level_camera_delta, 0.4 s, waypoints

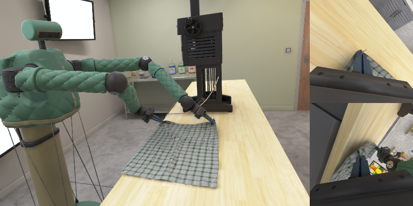R -13 509 1402, 85 45 -27, 52 -66 55, 3. L 330 509 1294, 74 64 -21, 5 -36 -93, 2. Camera 1499, -3 26 97, 99 10 0

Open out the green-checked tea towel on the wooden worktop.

R511526532495498496498 L511527531503499499499
